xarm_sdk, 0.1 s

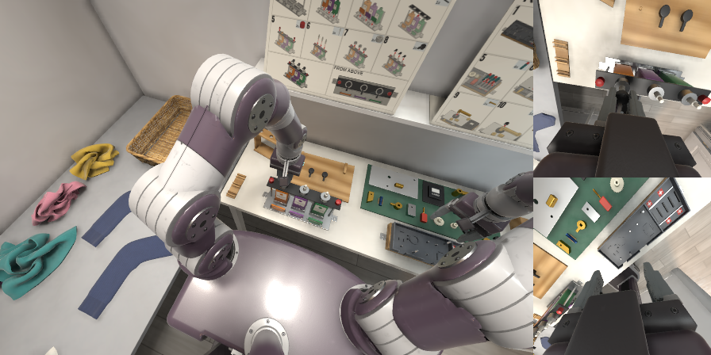R 375 -394 216, 0 1 -100, -53 -85 -1, 74. L 374 101 190, 3 1 -100, 0 -100 -1, 23. Base. Camera 3 23 819, 47 19 -86, 36 -93 0
right.set_servo_cartesian([375.0, -394.2, 215.9, -179.5, 0.0, -32.3])
right.set_gripper_position(667)
left.set_servo_cartesian([373.8, 100.8, 190.2, -179.7, -1.7, 0.1])
left.set_gripper_position(206)
base.move(0.0, 0.0, 0.0)

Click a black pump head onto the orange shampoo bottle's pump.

right.set_servo_cartesian([375.4, -394.1, 215.6, -179.6, 0.1, -32.3])
left.set_servo_cartesian([373.3, 100.6, 180.0, -179.8, -1.6, 0.1])
left.set_gripper_position(110)
base.move(0.1, 0.2, 0.0)
